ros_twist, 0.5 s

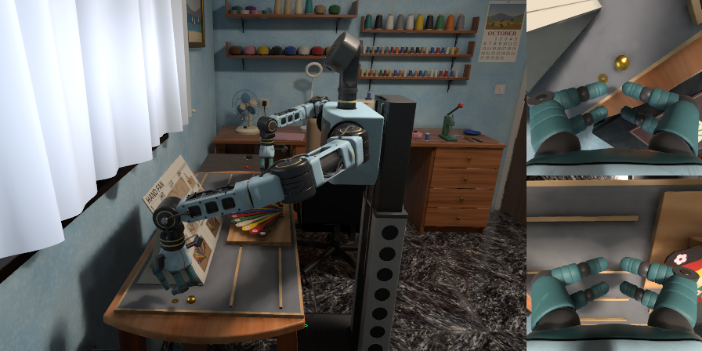R 325 -331 113, 0 0 -100, 0 100 0, 13, tips 19 -15 109, 19 14 109, -19 15 109, -19 -15 109. L 536 467 56, -1 -1 -100, -77 64 0, 16, tips 19 16 109, 19 -16 109, -19 -16 109, -19 16 109. Base. Camera 290 1299 662, 3 -95 -32, -100 -3 1

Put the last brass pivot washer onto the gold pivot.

right_twist: {linear: {x: 0.000, y: -0.001, z: 0.000}, angular: {x: 0.00, y: 0.00, z: 0.00}}
right_gripper: {position: 0.013}
right_thumb: {thumb_x: 0.000, thumb_y: 0.000, thumb_z: 0.000}
right_index: {index_x: 0.000, index_y: 0.000, index_z: 0.000}
right_middle: {middle_x: 0.000, middle_y: 0.000, middle_z: 0.000}
right_ring: {ring_x: 0.000, ring_y: 0.000, ring_z: 0.000}
left_twist: {linear: {x: 0.020, y: -0.001, z: -0.030}, angular: {x: 0.00, y: 0.00, z: 0.00}}
left_gripper: {position: 0.016}
left_thumb: {thumb_x: 0.000, thumb_y: 0.000, thumb_z: 0.000}
left_index: {index_x: 0.000, index_y: 0.000, index_z: 0.000}
left_middle: {middle_x: 0.000, middle_y: 0.000, middle_z: 0.000}
left_ring: {ring_x: 0.000, ring_y: 0.000, ring_z: 0.000}
cmd_vel: {linear: {x: 0.000, y: 0.000}, angular: {z: 0.000}}
